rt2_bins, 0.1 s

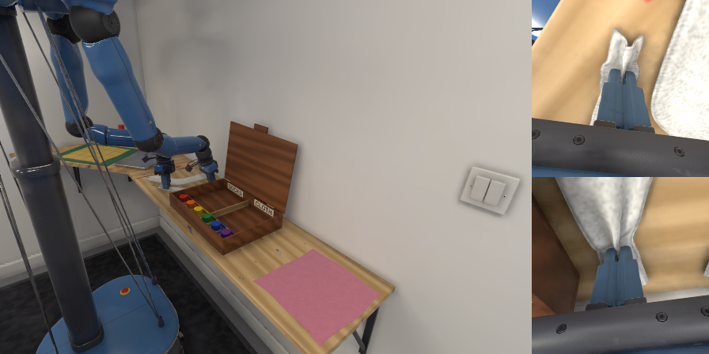R 522 -23 17, 25 0 -97, -3 100 -1, 3. L 334 86 14, 1 -1 -100, 84 55 0, 3. Base. Camera -129 -1136 627, 61 68 -40, 76 -65 5

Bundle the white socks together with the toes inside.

0 128 128 128 128 128 128 245 128 128 128 128 128 128 245 128 128 128
